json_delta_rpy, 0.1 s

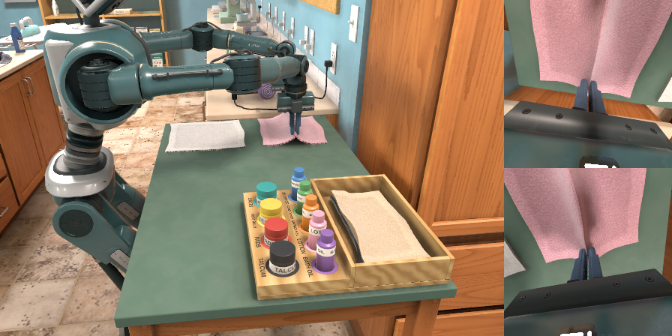R 576 -27 45, 3 5 -100, 98 -21 2, 5. L 621 177 45, 1 -7 -100, -98 21 -2, 5. Base. Camera 148 -1160 522, 22 87 -45, 97 -25 -2

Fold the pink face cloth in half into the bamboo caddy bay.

{"right": {"position": {"x": -0.4, "y": -0.5, "z": 10.0}, "rotation": {"roll": -0.1, "pitch": -0.5, "yaw": 0.0}}, "left": {"position": {"x": -0.5, "y": -0.1, "z": 10.3}, "rotation": {"roll": 0.3, "pitch": -0.5, "yaw": -0.2}}}
